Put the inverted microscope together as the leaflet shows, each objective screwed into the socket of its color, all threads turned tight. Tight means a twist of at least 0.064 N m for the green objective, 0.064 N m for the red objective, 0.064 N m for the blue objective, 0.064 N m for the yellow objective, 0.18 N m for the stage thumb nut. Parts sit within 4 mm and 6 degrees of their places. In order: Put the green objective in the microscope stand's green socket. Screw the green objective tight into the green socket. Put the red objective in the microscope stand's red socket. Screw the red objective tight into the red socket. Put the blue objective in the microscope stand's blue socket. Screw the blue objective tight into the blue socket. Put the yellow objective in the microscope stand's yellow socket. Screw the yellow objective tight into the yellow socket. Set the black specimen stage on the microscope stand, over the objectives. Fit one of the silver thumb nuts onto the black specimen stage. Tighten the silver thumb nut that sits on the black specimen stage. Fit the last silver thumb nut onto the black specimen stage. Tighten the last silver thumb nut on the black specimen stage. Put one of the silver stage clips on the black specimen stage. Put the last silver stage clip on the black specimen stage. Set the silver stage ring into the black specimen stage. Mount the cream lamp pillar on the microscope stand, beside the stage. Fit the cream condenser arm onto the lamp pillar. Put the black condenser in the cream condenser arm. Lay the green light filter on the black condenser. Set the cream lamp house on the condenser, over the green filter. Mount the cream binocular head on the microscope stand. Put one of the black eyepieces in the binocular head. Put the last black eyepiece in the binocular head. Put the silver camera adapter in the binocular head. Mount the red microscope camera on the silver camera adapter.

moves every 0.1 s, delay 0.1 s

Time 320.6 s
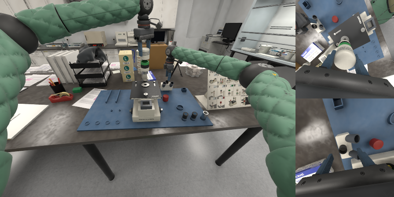C537 R544596450500600500504500400074e622547349 L495537408500600506433504426054e386506343 E499536

hold
L500499499
L499501499
L499502499
L498503499501500500500
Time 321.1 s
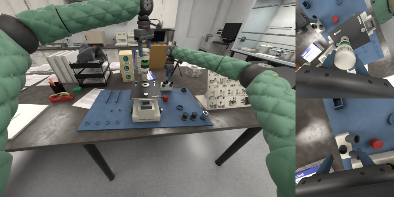C537 R544596450500600500504500400074e622547349 L495538408500600506433504426054e387506343 E499536

L498505499
L499505499
L499505499
L499504499
L499502498
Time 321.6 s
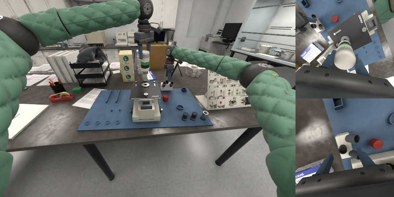C537 R544596450500600500504500400074e622547349 L495542408500600507433505426054e386509344 E499536

L499500498
hold
hold
L499499499500500500522
hold
hold
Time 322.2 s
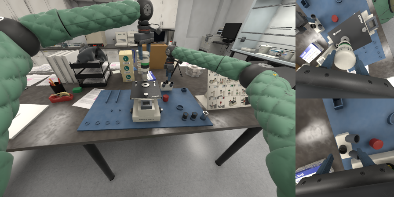C537 R544596450500600500504500400074e622547349 L495542408500600506433504426075e386509344 E499536

hold
L499496498
L499493498
L499486497
L498478497
